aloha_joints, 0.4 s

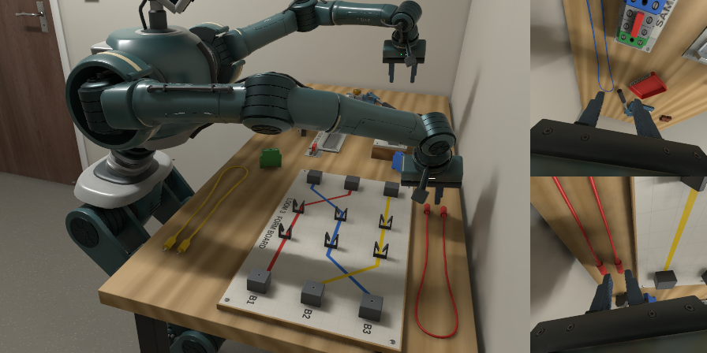R joints 99 4 -125 40 -31 57 107, 645 2 43, 11 50 -86, -99 0 -13, 22. L joints 118 48 -116 72 -100 98 -71, 549 464 183, 5 49 -87, -100 -2 -7, 48. Torso joints 277. Base. Camera 562 -880 498, -27 85 -45, 95 31 1
[2.059, 0.835, -2.019, 1.252, -1.751, 1.719, -1.233, 0.43, 1.720, 0.064, -2.182, 0.706, -0.536, 0.988, 1.863, 0.20, 0.277, 0.000, 0.000, 0.000]

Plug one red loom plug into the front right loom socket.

[2.059, 0.834, -2.019, 1.252, -1.751, 1.719, -1.233, 0.43, 1.720, 0.067, -2.185, 0.716, -0.538, 0.976, 1.869, 0.20, 0.276, 0.000, 0.000, 0.000]
